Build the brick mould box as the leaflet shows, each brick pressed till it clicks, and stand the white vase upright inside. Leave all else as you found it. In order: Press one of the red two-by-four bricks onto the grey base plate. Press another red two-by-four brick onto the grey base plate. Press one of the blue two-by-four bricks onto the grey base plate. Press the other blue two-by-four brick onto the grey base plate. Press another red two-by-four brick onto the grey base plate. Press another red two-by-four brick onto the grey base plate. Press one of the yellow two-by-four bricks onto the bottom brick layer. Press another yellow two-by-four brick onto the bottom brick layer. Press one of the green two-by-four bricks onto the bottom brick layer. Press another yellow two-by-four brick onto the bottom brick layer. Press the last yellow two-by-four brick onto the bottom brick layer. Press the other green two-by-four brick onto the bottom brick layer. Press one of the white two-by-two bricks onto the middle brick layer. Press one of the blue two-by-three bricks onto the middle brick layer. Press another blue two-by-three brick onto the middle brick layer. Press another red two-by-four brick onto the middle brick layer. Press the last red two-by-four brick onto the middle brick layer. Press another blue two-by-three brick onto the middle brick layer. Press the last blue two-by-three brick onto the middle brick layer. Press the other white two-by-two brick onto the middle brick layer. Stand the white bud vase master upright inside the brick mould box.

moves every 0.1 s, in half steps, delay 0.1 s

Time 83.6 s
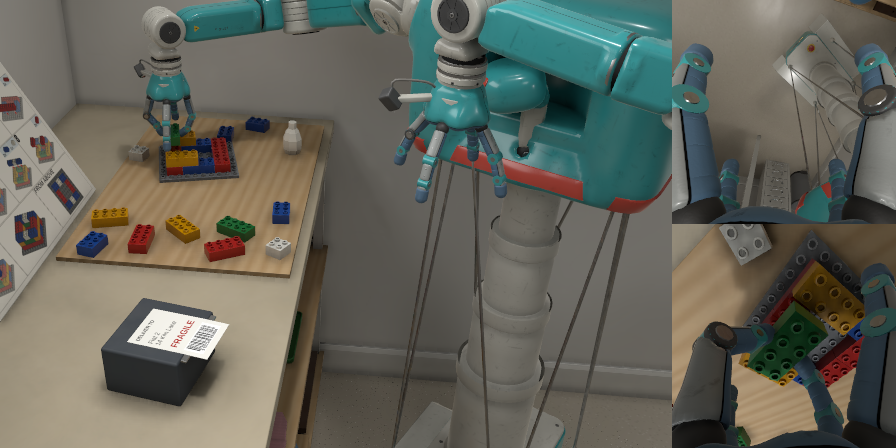C531 R421658609499600500600501507025t500481622i576500622m500520623r425500622e486602640 L539607470500600500417500556126t500573623i573500623m500427623r427500623e599562431

R502504500508500501500
R502512500514500501500
R502512498
R502510500
R502506498500500500500
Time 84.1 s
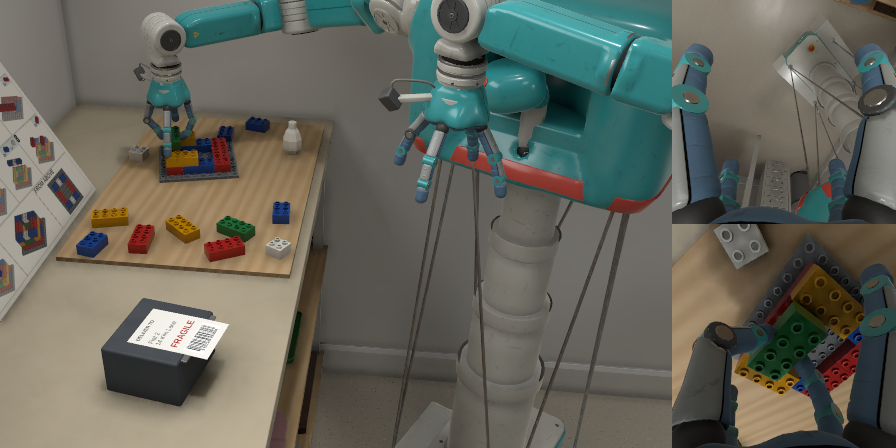C531 R421660609498600506600501508025t500481622i576500622m500520623r425500622e485602640 L539607470500600500417500556126t500573623i573500623m500427623r427500623e599562431

R501502496
R500506498492500499500
R501514504485500497500
R501516506489500498500
R501516504
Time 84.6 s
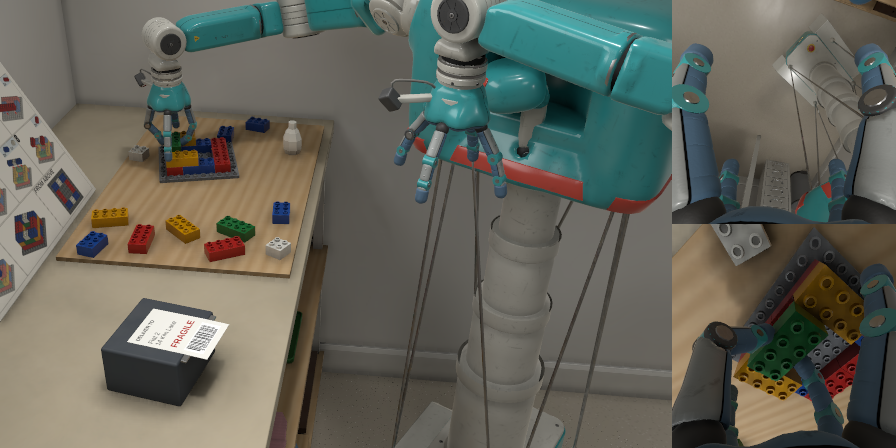C531 R421663609500600501600500508025t500481622i576500622m500520623r425500622e486604639 L539607470500600500417500556126t500573623i573500623m500427623r427500623e599562431

R500512502
R500508500
hold
R500508502
hold
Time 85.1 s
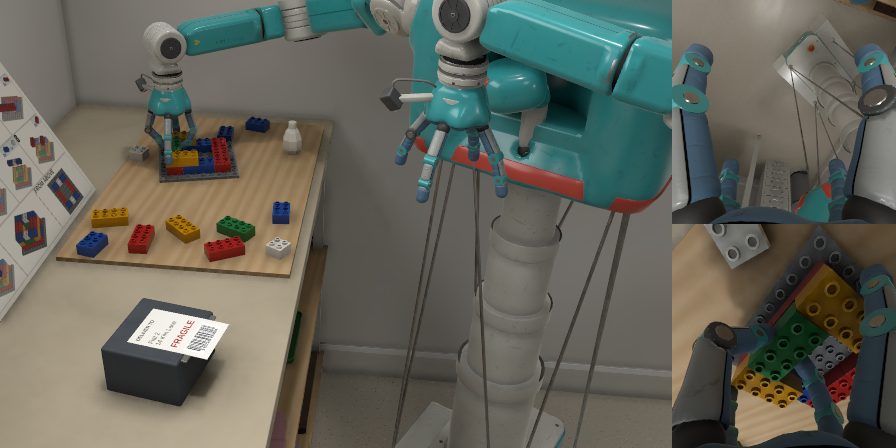C531 R421666609499600499600501508025t500482622i576500622m500520623r425500622e486605639 L540606470500600500417500556126t500573623i573500623m500427623r427500623e599562431

hold
R500514502
R500522502
R500526502
R500528502
hold
R502524502500500498500
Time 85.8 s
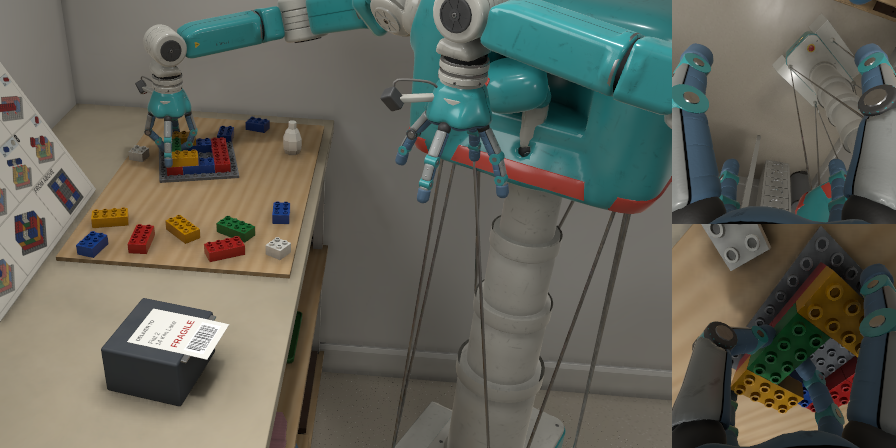C531 R421667609499600499600501508025t500482621i576500622m500521622r425500622e486606639 L540606470500600500417500556126t500573623i573500623m500427623r427500623e599562431

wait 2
R502510502t500514493m500477489
R502498502t500501500m500499501
R500496502t500499500m500501500
R502492502t500499500m500501500
R502476502t500499499m500500499e500498502
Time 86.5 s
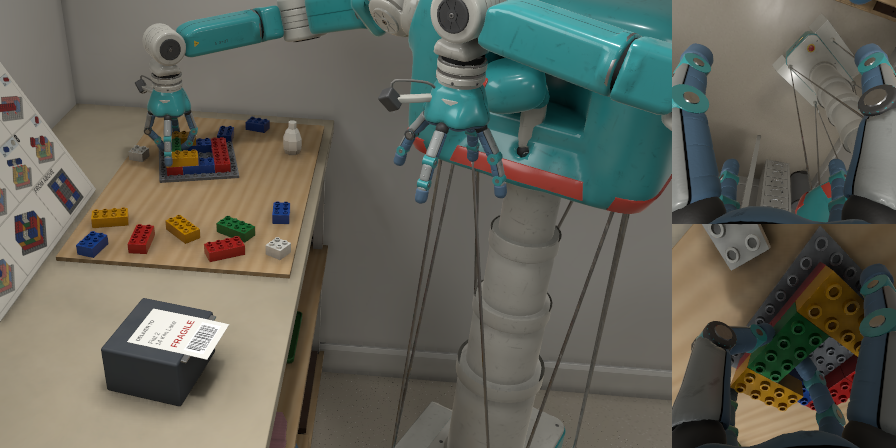C531 R421666609500600499600500508029t500480622i576500622m500523623r425500622e486605639 L539607470500600500417500556126t500573623i573500623m500427623r427500623e599562431

R500460500i501500499r499500499
R500468500i503500499r497500499
Rt500498501i511500494m500501501r488500494
Rt500497502i513500492m500502501r487500493
Rt500496502i513500491r489500493
